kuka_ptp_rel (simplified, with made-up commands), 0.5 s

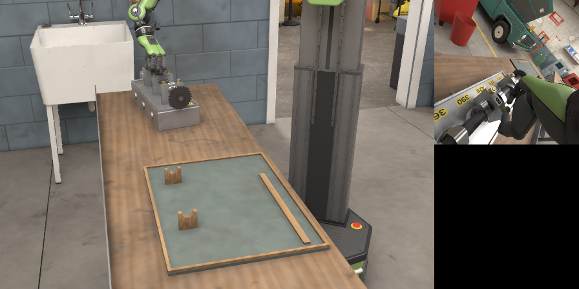R joints -58 99 70 47 42, 349 -546 1003, 15 -9 -98, 48 88 0, 10, tips 17 29 107, 18 65 108, 6 43 74, -10 41 66. Torso joints 860. Base. Camera 1910 306 1562, -84 -33 -43, -36 93 -1

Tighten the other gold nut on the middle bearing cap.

PTP_REL {A1 0.47, A2 -0.59, A3 0.03, A4 -0.43, A5 -0.90}
GRIP(3.1)
SET_thumb({thumb_x -0.1, thumb_y 5.0, thumb_z 0.0})
SET_index({index_x 0.5, index_y -5.6, index_z 0.0})
